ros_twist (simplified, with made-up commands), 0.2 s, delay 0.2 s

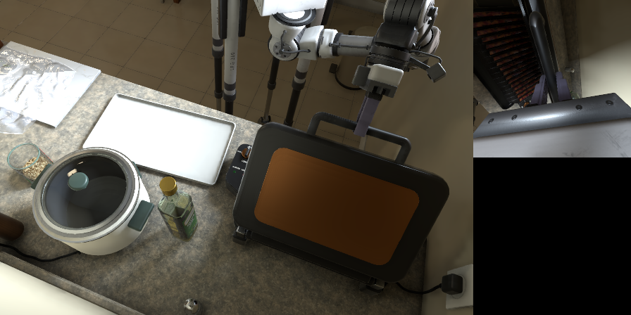R 721 -40 1245, 57 -37 -74, 60 -42 68, 18. Base. Camera 1008 -377 1756, -47 14 -87, 24 97 3

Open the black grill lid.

twist: {linear: {x: 0.209, y: -0.139, z: 0.102}, angular: {x: -0.04, y: -0.05, z: 0.00}}
gripper: {position: 0.016}
cmd_vel: {linear: {x: 0.000, y: 0.000}, angular: {z: 0.00}}
